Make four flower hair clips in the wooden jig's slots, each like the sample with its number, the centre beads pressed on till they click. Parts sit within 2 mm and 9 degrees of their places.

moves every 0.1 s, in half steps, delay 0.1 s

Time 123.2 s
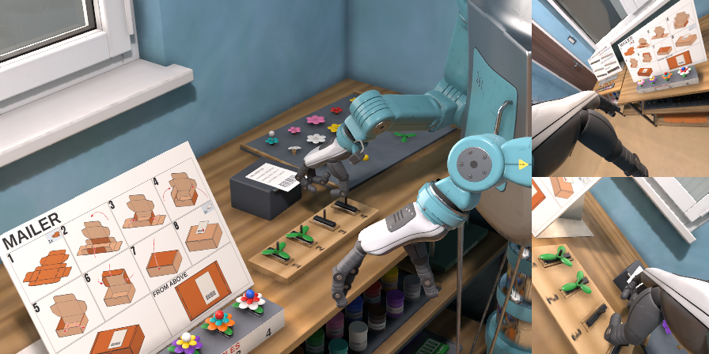C529 R525724626505600501413504549017t517524607i517570608m507544574e598690662 L534672471500600500600500502096t515512623i521394624m504394625e625610444

R570500587502524501500
R569504589502524501500
R566506589500524500500
R563508590500524500500e575452554
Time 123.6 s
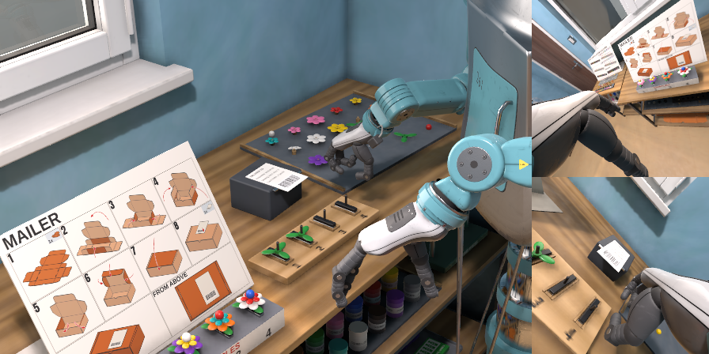C529 R539725644504600500423503563017t517524607i517569608m507544574e615683673 L534672471500600500600500502096t515512623i521394624m504394625e625610444

R562510591502522501500e571444552
R561510593502522501500e571440545
R560512595502524501500e568438535
R554512596502524501500
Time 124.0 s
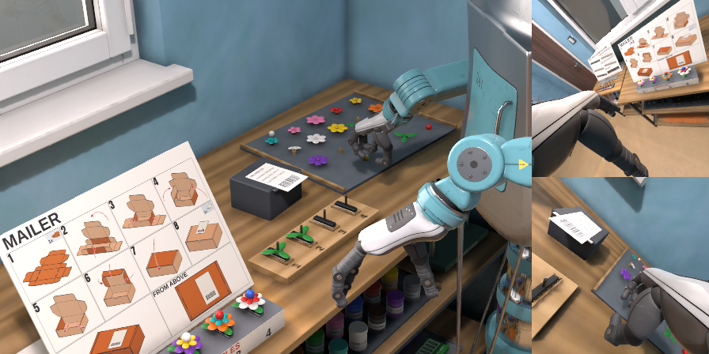C529 R553727667503600499436502577017t517524607i517569608m507544574e630671683 L534672471500600500600500502096t515512623i521394624m504394625e625610444

R553512597502524501500
R552512599502524501500
R550512598502524501500e546446511
R547512599502522501500e537450510
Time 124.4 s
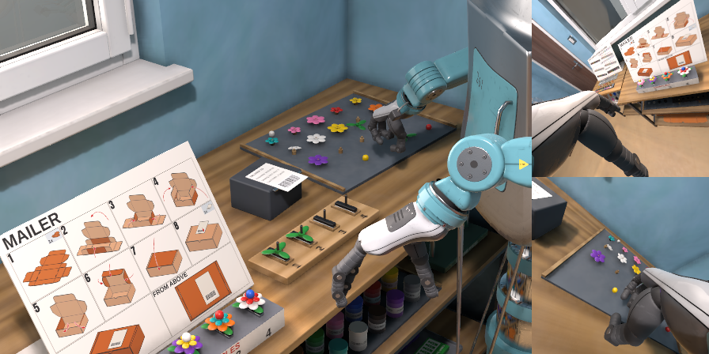C529 R564730687502600499450502587017t517524607i517569608m507544574e641658686 L534672471500600500600500502096t515512623i521394624m504394625e625610444

R546510600502522501500e530458505
R544510601501524503500e532476488
R541510601501524503500e532502466
R540512599502520501500e526522453
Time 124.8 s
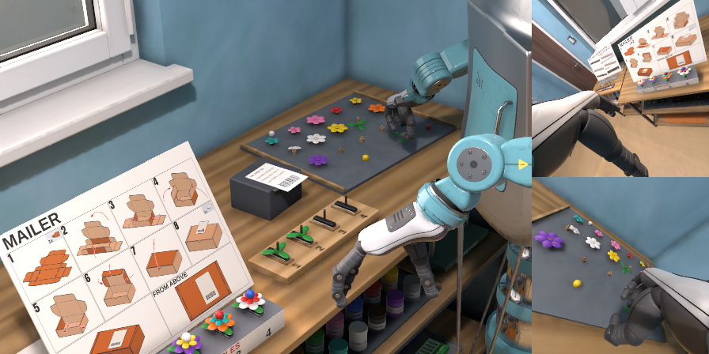C529 R571732706500600499463501593017t517524607i517569608m507544574e648653684 L534672471500600500600500502096t515512623i521394624m504394625e625610444

R539514593502514501500e519530453
R531516576502508501500e508526467
R521520552
R510516528
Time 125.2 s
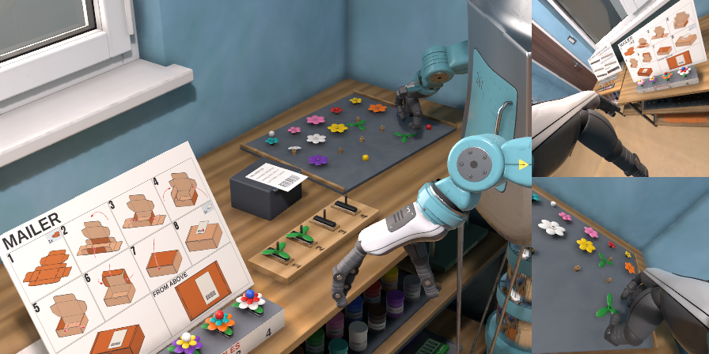C529 R578736723500600499470501595017t517524607i517569608m507544574e650658678 L534672471500600499600500502096t515512623i521394624m504394625e625610444

R505508511
hold
hold
R498510499
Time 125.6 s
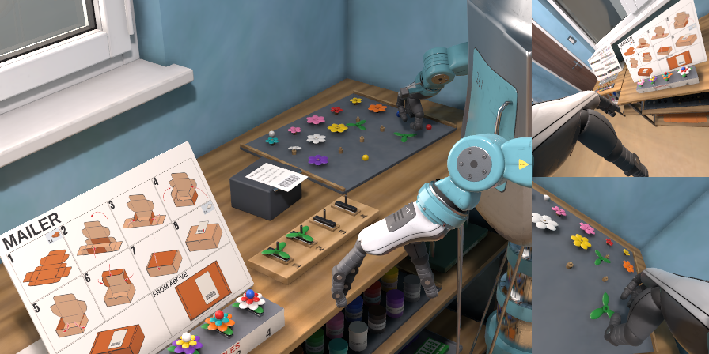C529 R579736723500600500470500595017t517524607i517569608m507544574e650658678 L534672471500600499600500502096t515512623i521394624m504394625e625610444

R498518499
R500524500
R500524500
R500524500
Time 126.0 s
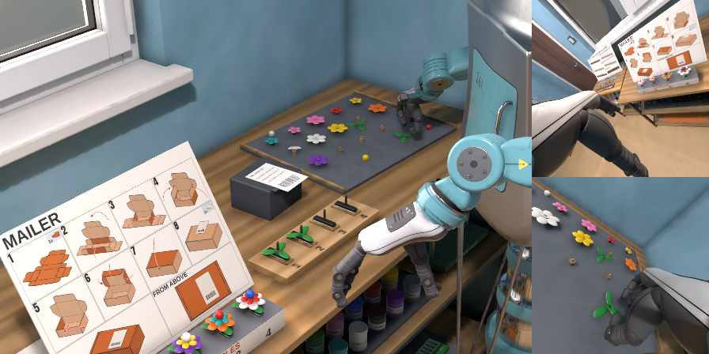C529 R578741723500600500470500595017t517524607i517569608m507544574e648660677 L534672471500600500600500502096t515512623i521394624m504394625e625610444

R500520500
R500512500
hold
hold
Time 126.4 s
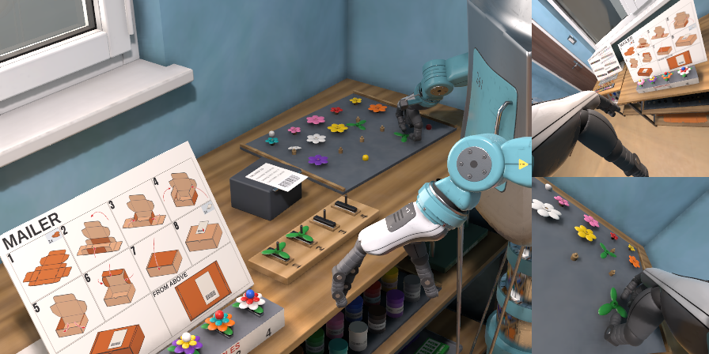C529 R578743723500600500470500595017t517524607i517569608m507544574e647662676 L534672471500600500600500502096t515512623i521394624m504394625e625610444

hold
R500502500
R500504500
R500506500
R500508500
hold
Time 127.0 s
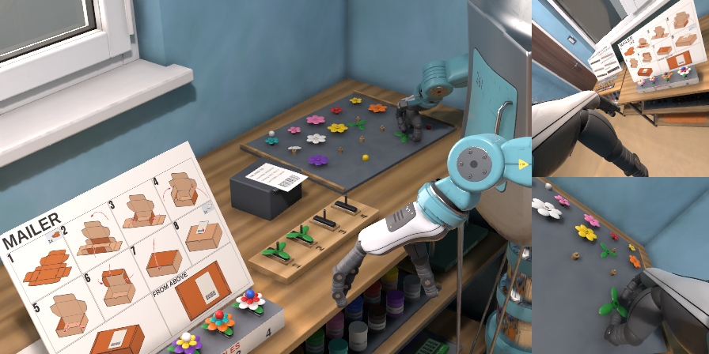C529 R578744723500600500470500595017t517524607i517569608m507544574e647663676 L534672471500600499600500502096t515512623i521394624m504394625e625610444

R500504500
hold
hold
R500500500
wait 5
Rt501505500i501495501
hold
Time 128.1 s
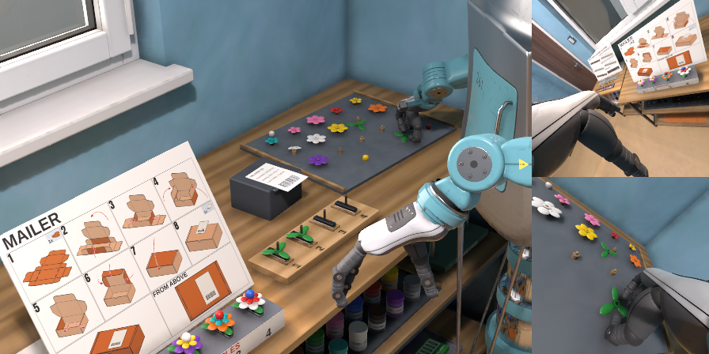C529 R578744724500600500470500595016t517525607i517568608m507544574e647663676 L534672471500600500600500502096t515512623i521394624m504394625e625610444

R501502498i501495500
Rt500502500i500494500
hold
Rt500502500i500495500
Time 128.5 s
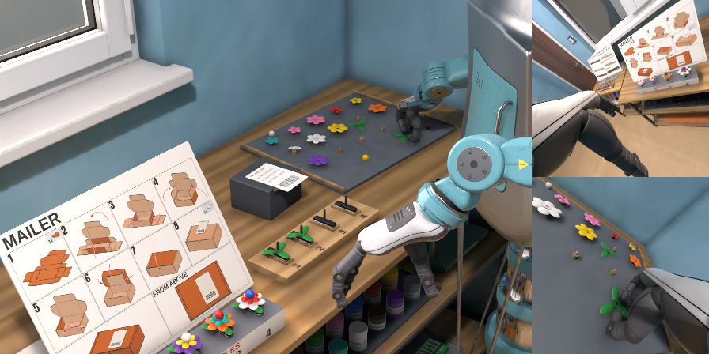C529 R578744723500600500470500595008t517529607i518562608m507544574e647663676 L534672471500600500600500502096t515512623i521394624m504394625e625610444

Rt500503500i501495500
Rt500503500i501495500
Rt500503500i500495500
Rt500503500i500495500
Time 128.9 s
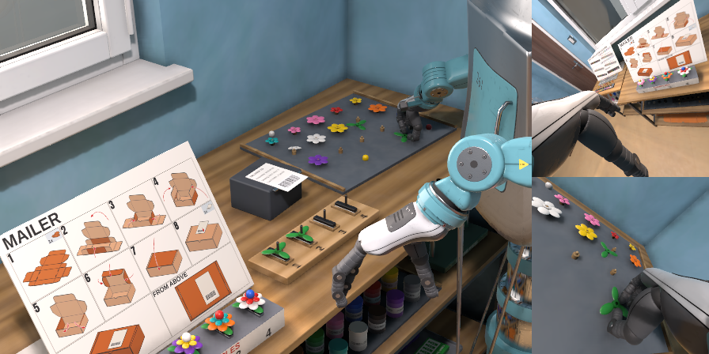C529 R578744723500600500470500595002t517533607i519557608m507544574e647663676 L534672471500600500600500502096t515512623i521394624m504394625e625610444

Rt500504500i500495500
Rt500502500i500497500
Rt501501498i501498498
Rt501502497i501497497m500500497
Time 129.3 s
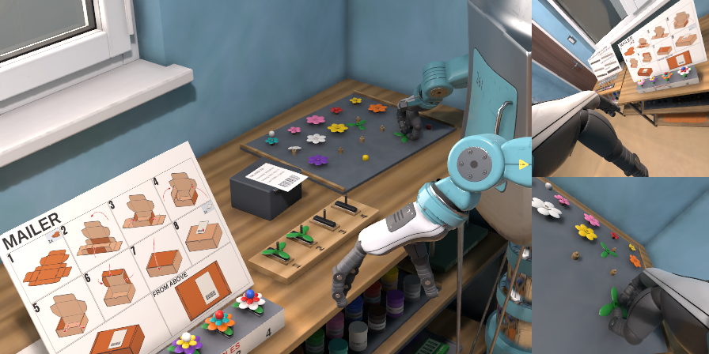C529 R578744723500600500470500595000t517534607i519555608m507544574e647663676 L534672471500600500600500502096t515512623i521394624m504394625e625610444

R500502500
R500500500t500503499i500496499m500500497
Rm500500497
Rm500500497
